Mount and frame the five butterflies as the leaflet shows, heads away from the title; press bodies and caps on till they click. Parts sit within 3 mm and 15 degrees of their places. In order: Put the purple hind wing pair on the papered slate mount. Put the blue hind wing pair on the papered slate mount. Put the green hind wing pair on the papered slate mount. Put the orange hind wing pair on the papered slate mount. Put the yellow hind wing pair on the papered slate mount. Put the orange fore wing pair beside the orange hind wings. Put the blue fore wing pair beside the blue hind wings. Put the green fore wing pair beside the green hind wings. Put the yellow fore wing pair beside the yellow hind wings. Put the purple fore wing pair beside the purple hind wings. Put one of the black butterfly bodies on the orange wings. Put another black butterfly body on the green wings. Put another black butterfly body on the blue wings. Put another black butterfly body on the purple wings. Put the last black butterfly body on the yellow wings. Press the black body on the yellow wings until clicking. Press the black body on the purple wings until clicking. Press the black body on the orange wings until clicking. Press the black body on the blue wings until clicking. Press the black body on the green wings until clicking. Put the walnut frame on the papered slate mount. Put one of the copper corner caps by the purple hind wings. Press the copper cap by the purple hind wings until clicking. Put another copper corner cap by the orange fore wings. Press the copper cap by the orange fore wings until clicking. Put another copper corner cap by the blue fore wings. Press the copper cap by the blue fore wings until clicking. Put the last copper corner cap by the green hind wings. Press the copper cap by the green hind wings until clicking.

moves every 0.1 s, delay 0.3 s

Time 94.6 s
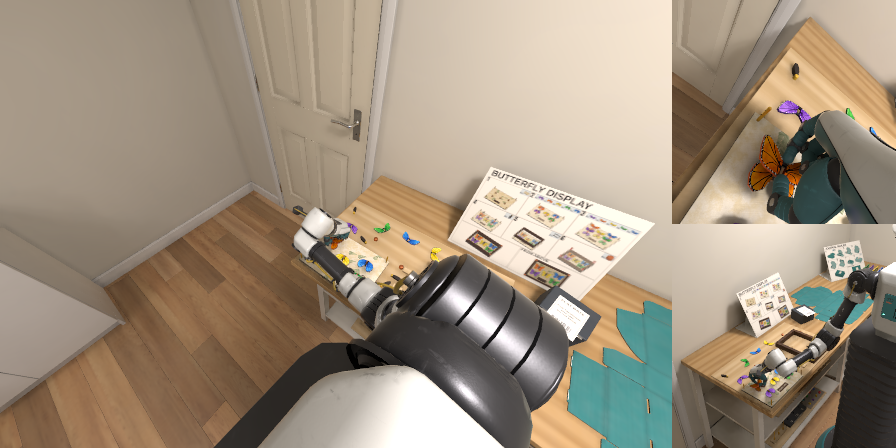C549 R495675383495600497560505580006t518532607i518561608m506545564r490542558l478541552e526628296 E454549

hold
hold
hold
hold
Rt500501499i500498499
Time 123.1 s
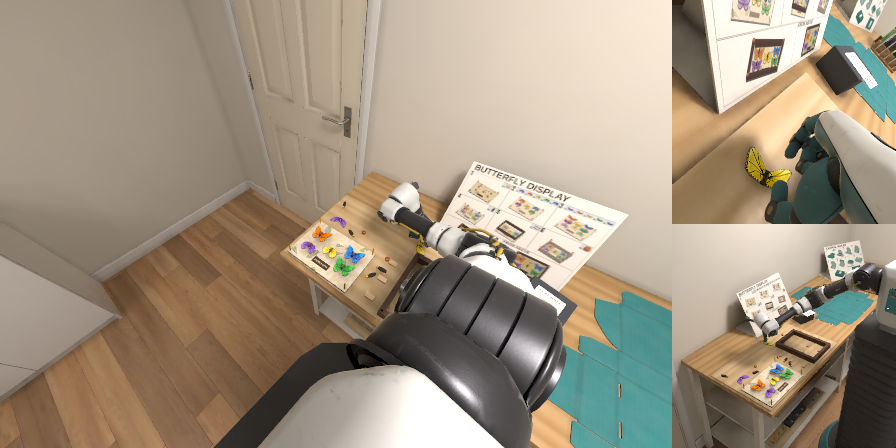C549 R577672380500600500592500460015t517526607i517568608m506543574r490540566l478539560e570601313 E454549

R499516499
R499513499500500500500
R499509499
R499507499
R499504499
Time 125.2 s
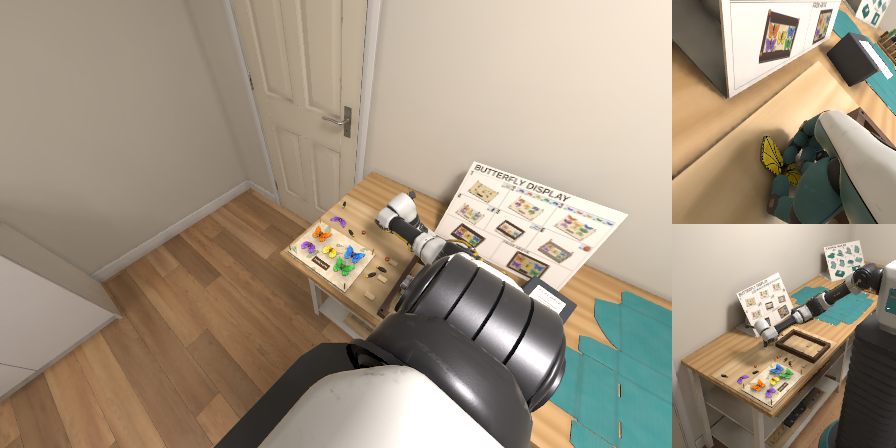C549 R577683380500600500592500460006t517531606i518561608m506543574r490540565l479539560e561608313 E454549

Ri501495498m500500497l500500498
Rm500500497r500500497l500500498
hold
R499498499m500500497r500501498l500501498
R499495499
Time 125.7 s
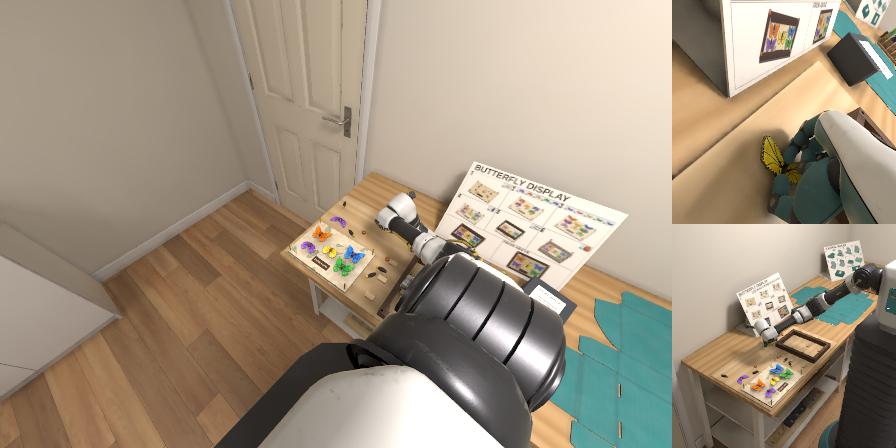C549 R577683380500600500592500460005t517532606i518561608m506543569r490540561l479539555e561608313 E454549

R499490499
R499486499m500501499r499501499l500501499
R499482498
R500479499
R500475499
R500472499
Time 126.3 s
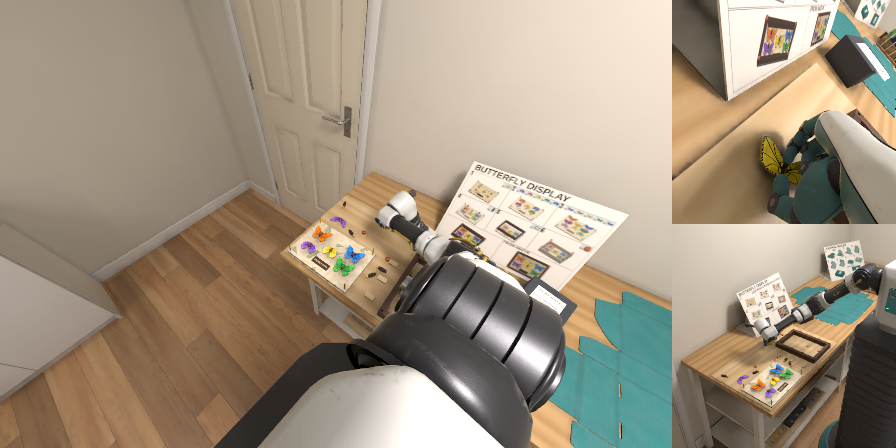C549 R576680379500600500592500460005t517532606i518561608m506544565r490541558l479540553e564607312 E454549

R499475499
R499486499
hold
hold
hold
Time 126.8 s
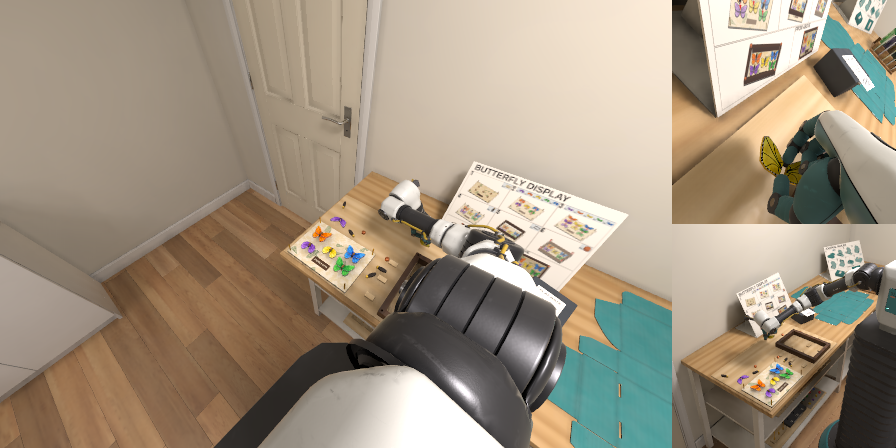C549 R576669380500600500592500460006t517532607i518561608m506544565r490542558l478541552e573597314 E454549

B506501500
B517502500
B529502500
B537503501
B542504501
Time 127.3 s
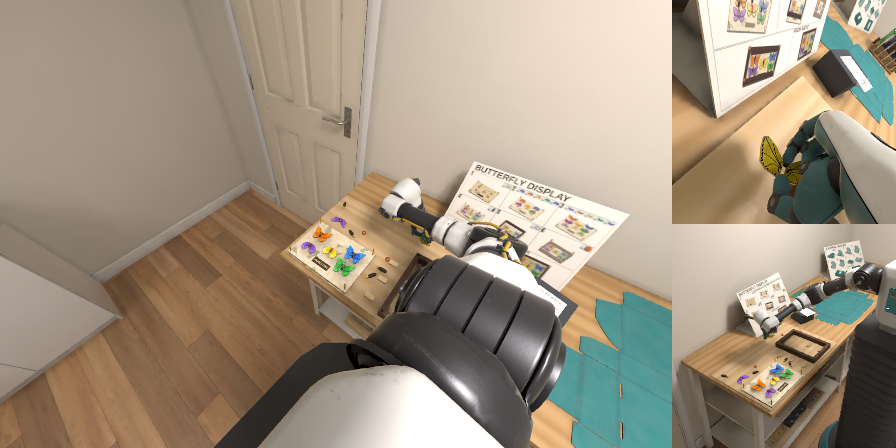C549 R576668380499600500592500460006t517532607i518561608m506544565r490542558l478541552e573597315 E454549

B543504501
B538503500
B529503500
B518502500
hold
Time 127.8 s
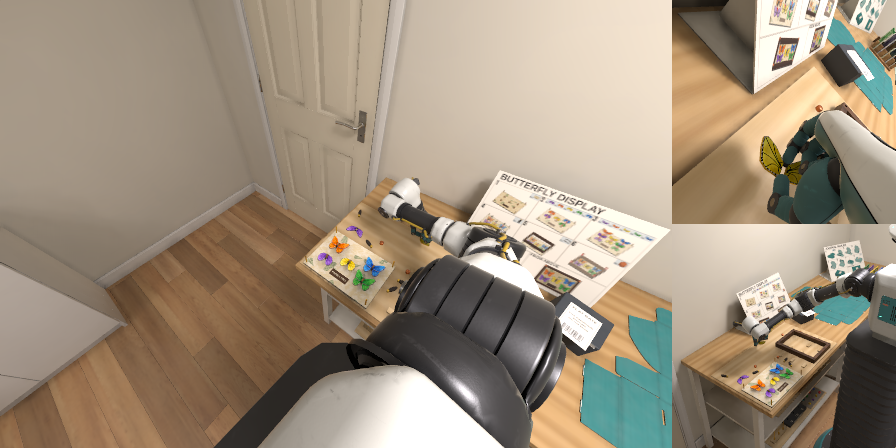C549 R577668379500600500592500460006t517532607i518561608m506544565r490542558l478541552e576597312 E454549

hold
hold
hold
hold
hold
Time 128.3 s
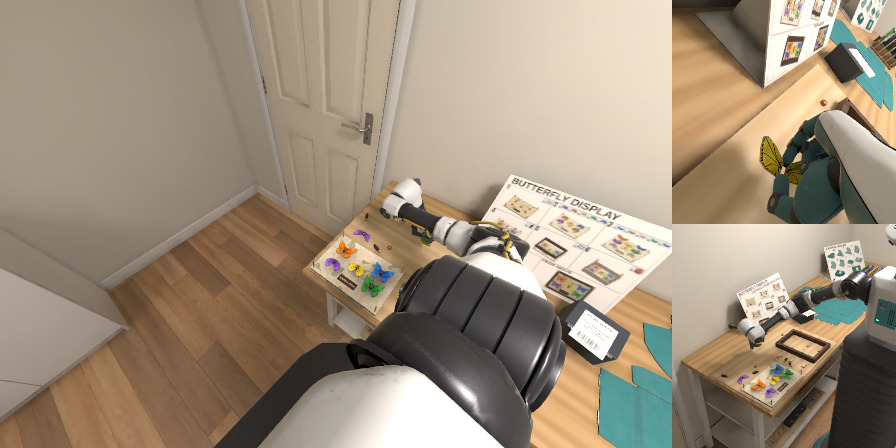C549 R577668379500600500592500460006t517532607i518561608m506544565r490542558l478541552e574596314 E454549

hold
hold
hold
R490498497500495500500
R479498495499489499500
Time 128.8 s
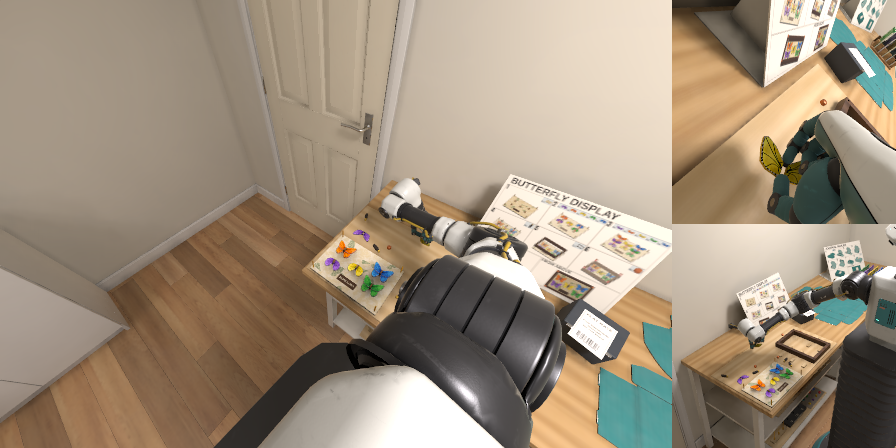C549 R576668379500600500592500460006t517532607i518561608m506544565r490542558l478541552e574597314 E454549

R467498492499482499500
R458497489499478499500
R454496487500475499500
R453495485500475500500
R455494483500475500500
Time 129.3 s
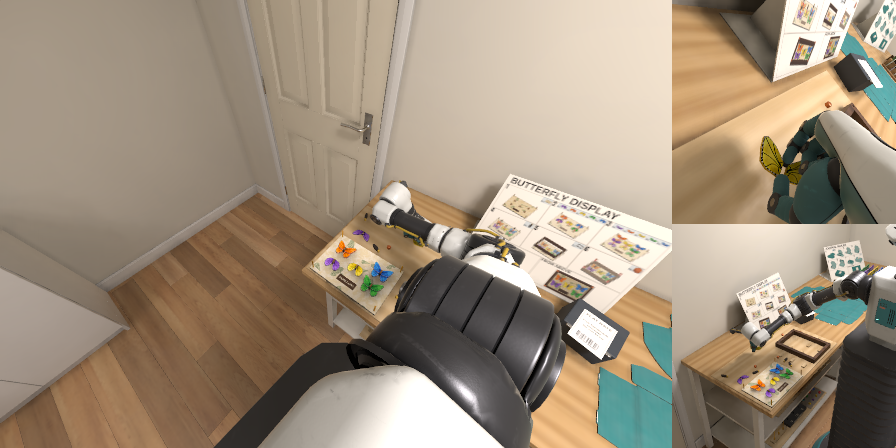C549 R567668377501600499597499477006t517532607i518561608m506544565r490542558l478541552e573600312 E454549

R455494482500474501500
R456494481501475501500
R456494480501475502500
R457496479501475502500
R458499478500474503500
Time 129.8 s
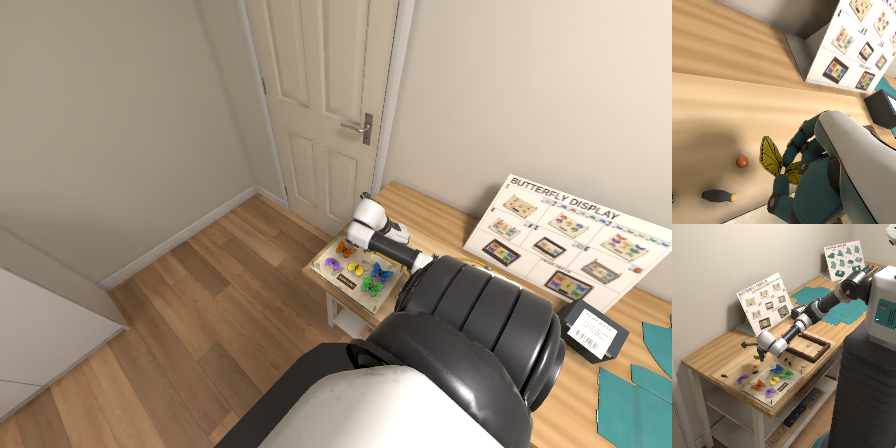C549 R544665370501600499597499523006t517532607i518561608m506544565r490542558l478541552e569611301 E454549

R460506477500475503500
R464514478499476503500
R473520483498480502500
R482520489498486502500
R491513495499493501500
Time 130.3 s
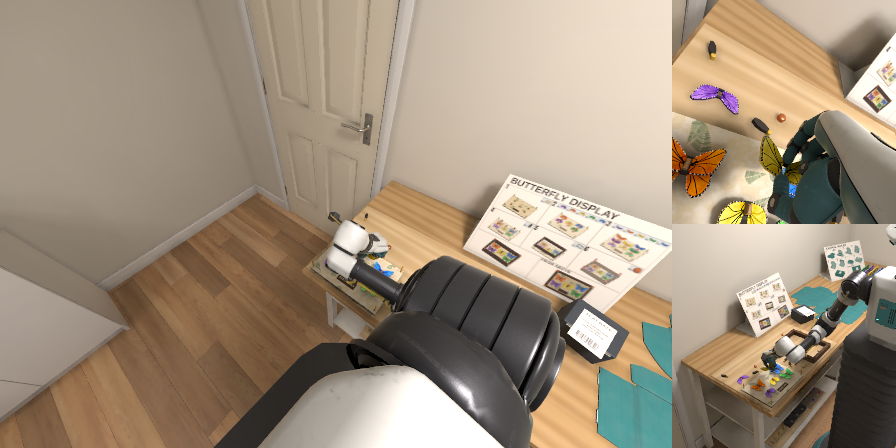C549 R523666359497600500578502562006t517532607i518561608m506544565r490542558l478541552e559624285 E454549

hold
hold
R499498499
hold
R499500499500500501500
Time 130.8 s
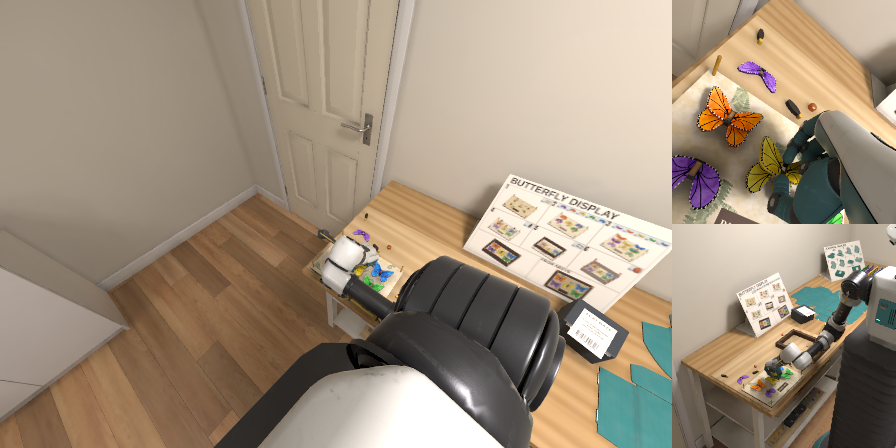C549 R517673355496600497566505575006t517532607i518561608m506544565r490542558l478541552e554628276 E454549

R498503500
R498503501500500501500
R498502500500500501500
R499502500
R500504499
R499504500
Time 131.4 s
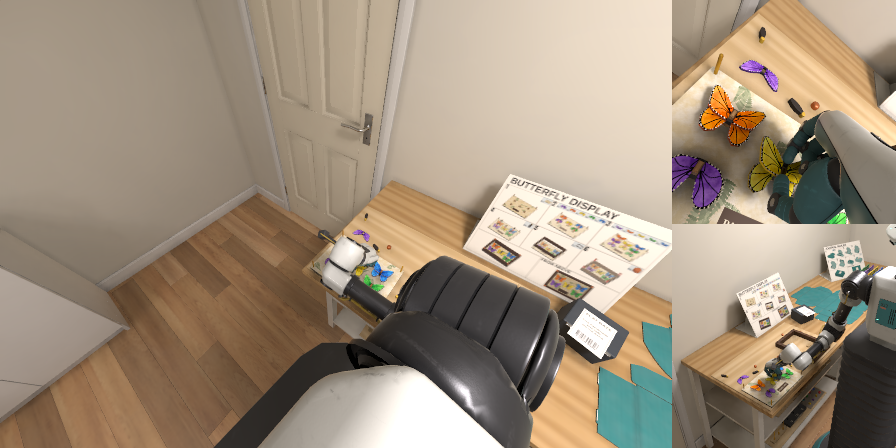C549 R516674355494600497566506575006t517532607i518561608m506544565r490542558l478541552e554628276 E454549

R499504500
R499502500
hold
R499499499
hold
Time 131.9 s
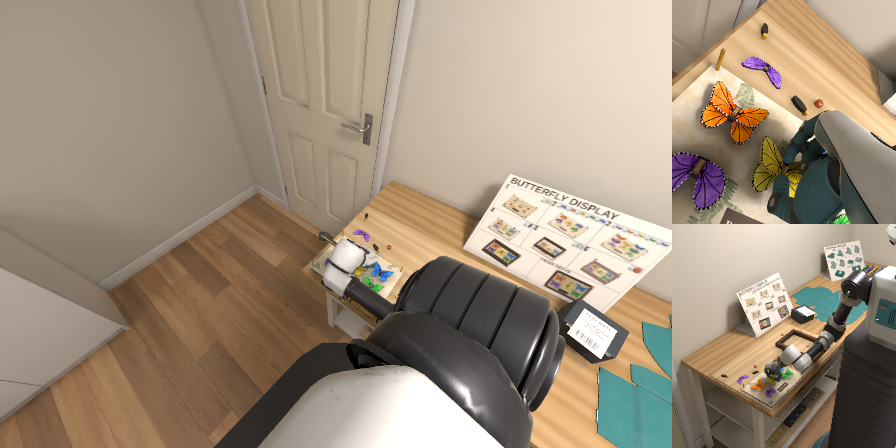C549 R516676355494600497566506575006t517532607i518561608m506544565r490542558l478541552e554628275 E454549

hold
hold
Rt501503498
R499499500
R498499500
hold
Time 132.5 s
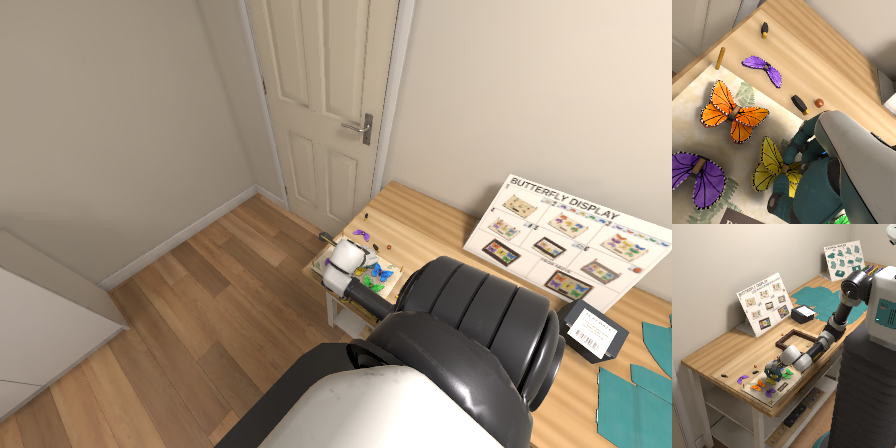C549 R516677355494600497566506575006t517532607i518561608m506544565r490542558l478541552e554628275 E454549

hold
hold
hold
Rt500501499i500498499
Rt500499500i500499500
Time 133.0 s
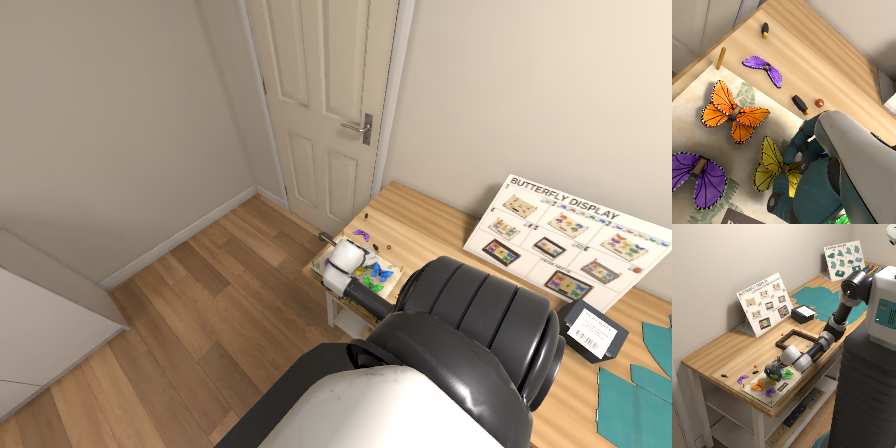C549 R516677355494600497566506575006t518532606i518561608m506544565r490542558l478541552e553628275 E454549

Rt500498500i500502500
Rt500495501i500504500
Rt499493500i499510499m500500502r500500502l500500502
Ri499507500m500499505r501498503
Rm500500506r500499506l501497503
Rm500500506r500499505l501498503
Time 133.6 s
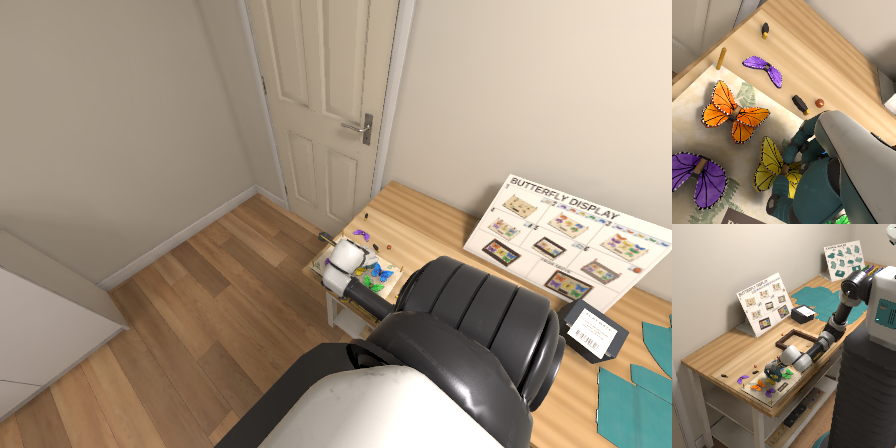C549 R516677355494600497566506575009t518530607i518563608m506544565r490542558l478541552e553628275 E454549

Rm500500505r500500504l501499503
Rl500500502
Rr500500502l500500502
Rl500500502
hold
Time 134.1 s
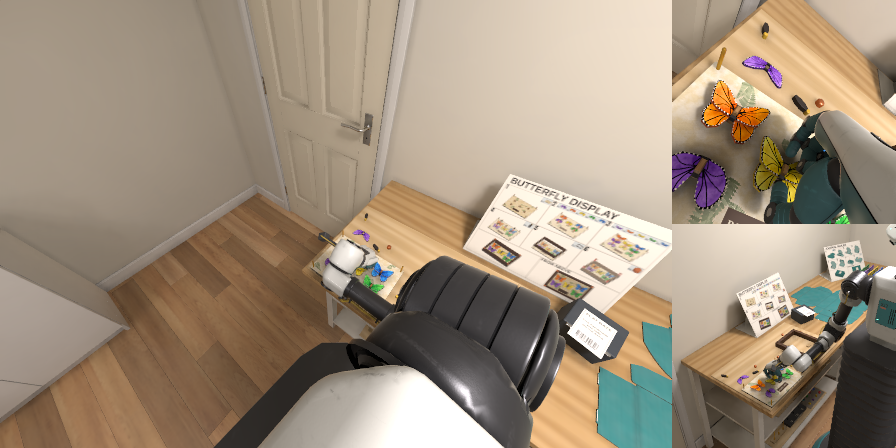C549 R516677355494600497566506575017t517524606i517570608m506544572r490540564l479539557e553628275 E454549

Ri500499500
R499497500t500503500i500497499m500500499r500500499
R499493500t500501500i500499500m500500501r500500501
R499489500r500500501
R499485501m500500501
R500479508501499499500
R501474517502498497500r500500499
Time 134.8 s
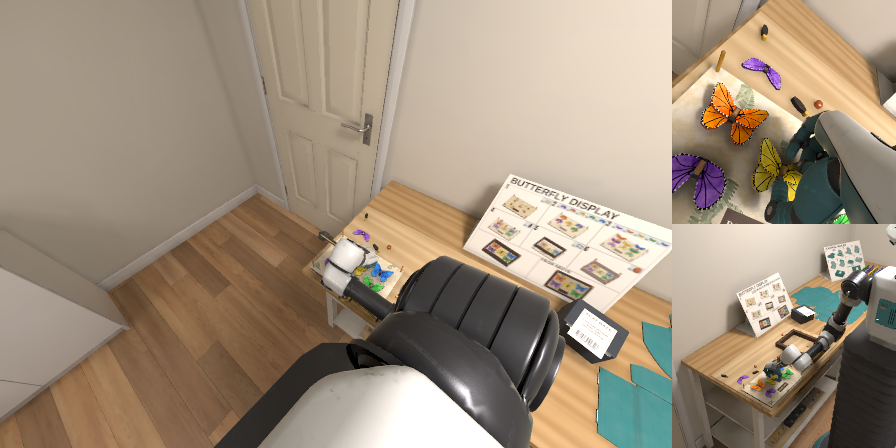C549 R516675355494600497566506575015t517526606i517568608m506543574r490540566l479539559e554628275 E454549

R503474532503498496500
R505479544502498496500
R508489552501497497500
R510499554501497498500
R512507553501497499500
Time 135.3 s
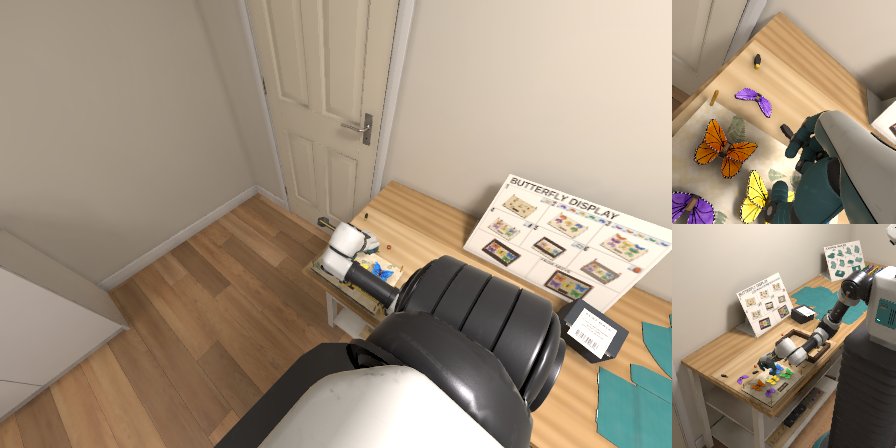C549 R517665365498600500564502576016t517525606i517568608m506543575r490540566l479539559e556626284 E454549

R512513549
R510517537500498500500
R507519525500498500500
R503513511
hold
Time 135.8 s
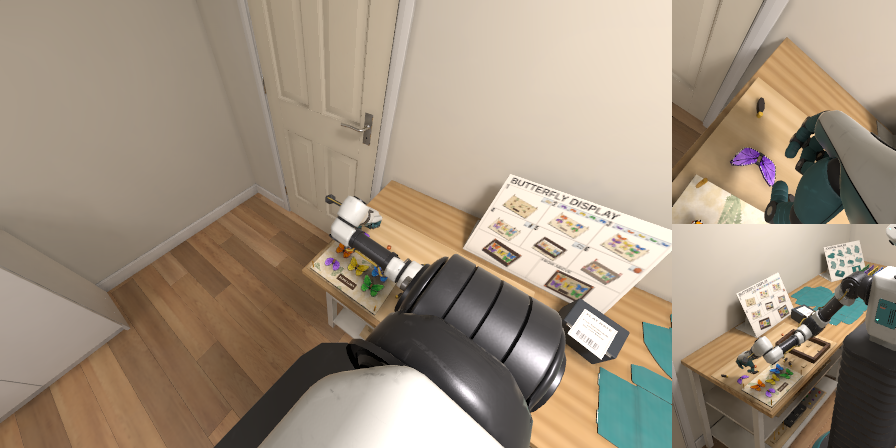C549 R523667391500600500561500579016t517525606i517568608m506543575r490540566l479539559e553620302 E454549

hold
hold
R500499499
hold
hold
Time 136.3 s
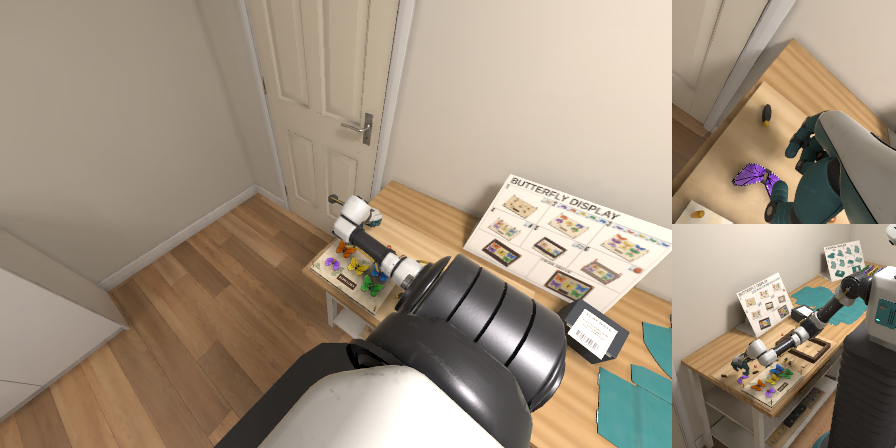C549 R525672396500600500560500580016t517525606i517568608m506543575r490540566l479539559e550620305 E454549

hold
R500498500
hold
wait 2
R499506498
R499513498500499500500
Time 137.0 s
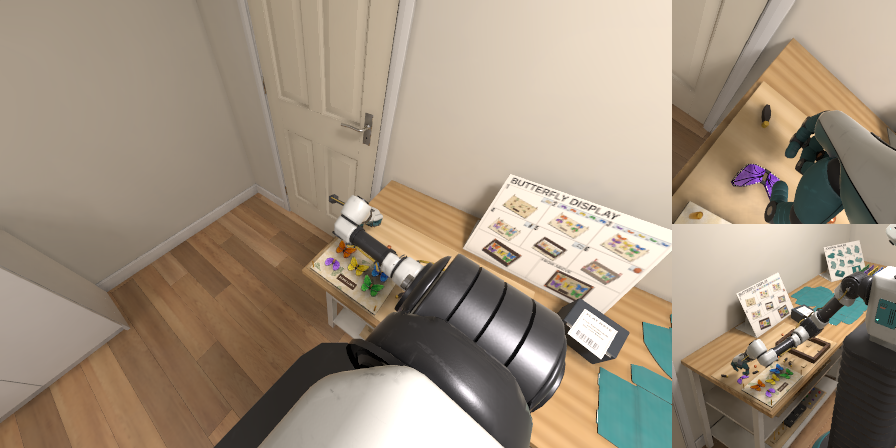C549 R525672396500600500560500580016t517525606i517568608m506543575r490540566l479539559e550619305 E454549

R500517498
R500515499
R499514499
R499511499
R499507499
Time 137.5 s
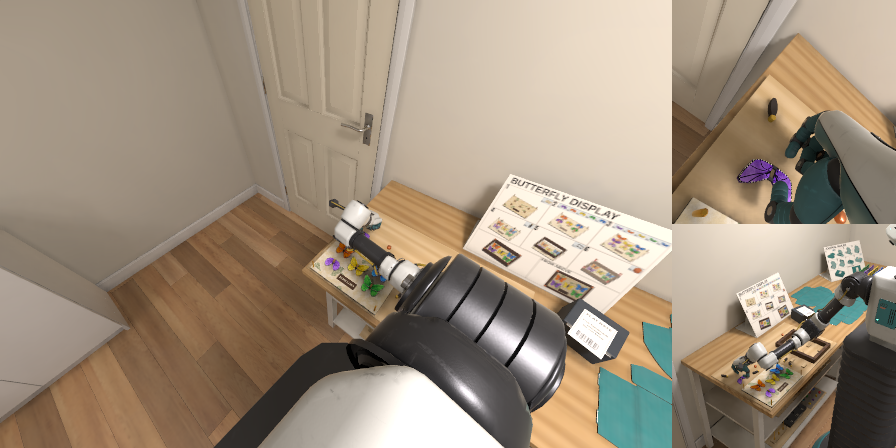C549 R525678396500600500559500581016t517525606i517568608m506543575r490540566l479539559e548621304 E454549

R500504499
hold
hold
Rt501505500i501495500
hold
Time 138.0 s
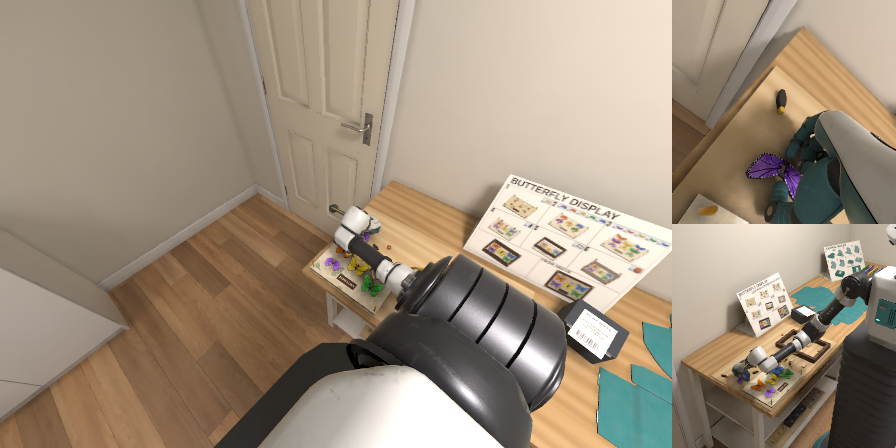C549 R525683396500600500559500581015t517525606i517568608m506543575r490540566l479539559e546622303 E454549

R499499499
Rt500502500i500495500
Ri500495500
Rt500502500
Ri500500501
Rt500501499i500498499m500500499
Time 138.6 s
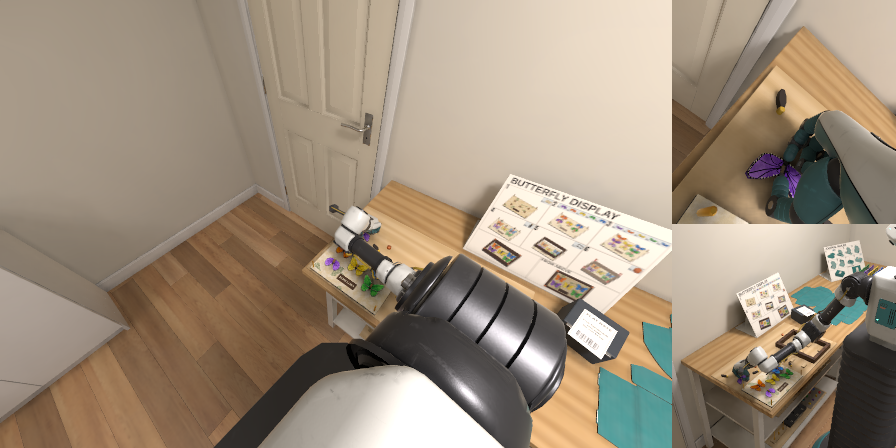C549 R525683396500600500559500581008t518530606i518563608m506543575r490540566l479539559e545622303 E454549

Rt501502498i501496498m500500497r500500497l501501498
hold
Rt500504498i501495498m500500497r500500497l501500497
Rm500500497r500500497l500500498
Rm500500497l500500498
Rm500500497r500500497l500500498
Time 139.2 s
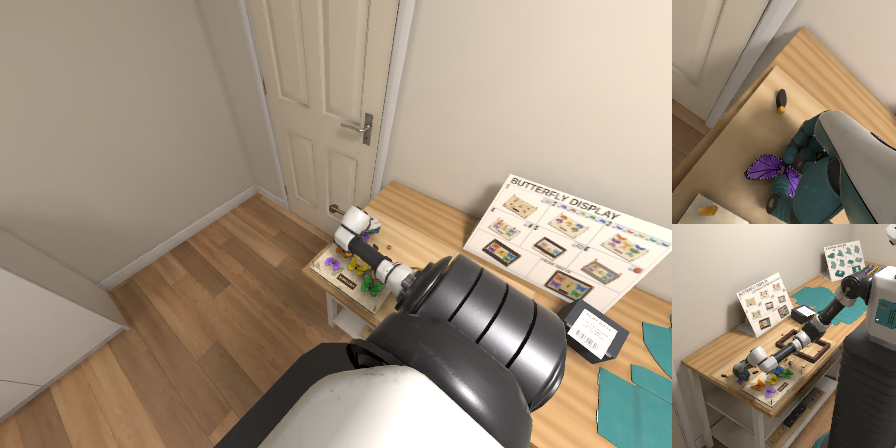C549 R525683396500600500559500581006t518531606i518561608m507544572r490540564l479540558e545622303 E454549

R499498500
R499495500m500500497r500501498l500501498
R500490500
R500486499
R499483499500496500500m500501498r500501499l500501499
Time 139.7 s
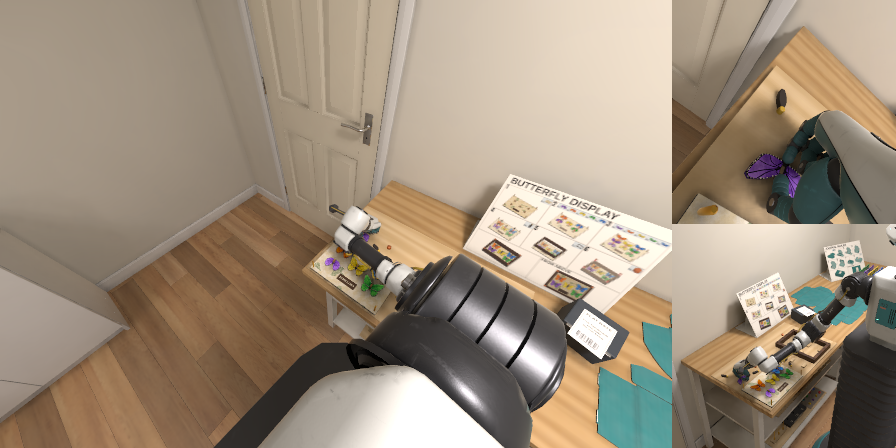C549 R525683396500600500559500581006t518531607i518561608m507544568r490540560l479540554e545622303 E454549

R496480499499490499500
R493477499498482499500
R490474499497476498500r499501499
R488473499497472498500
R485474498496471498500
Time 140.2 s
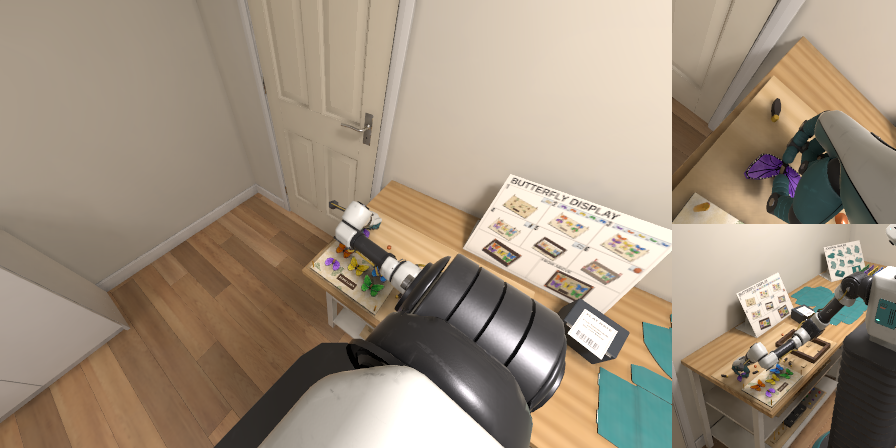C549 R525676396500600500554500584006t518531607i518561608m507544565r490541558l478541553e550620303 E454549

R484478496496471499500
R483482495496471499500
R483486494496472499500
R482488493496472499500
R481490492496471500500
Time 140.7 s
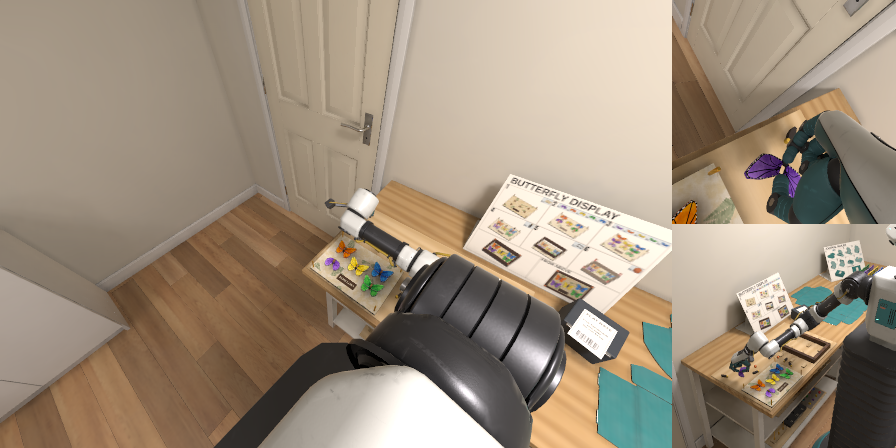C549 R518664395505600495509505599006t518532607i518561608m507545564r489542558l478542552e561613306 E454549

R481491491496471500500
R483493490496472500500
R483493490497472500500
R484495489497471501500
R485496488497471501500
